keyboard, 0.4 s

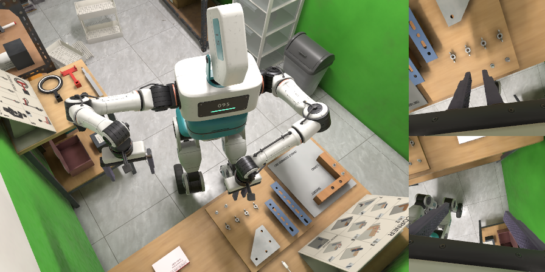R -245 1016 489, 0 100 0, -98 0 -21, 128. L 150 1206 484, 0 100 1, -94 1 -35, 26. Base. Camera 1312, 1 84 54, 100 -1 0

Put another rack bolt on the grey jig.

L> a41 f30 s11
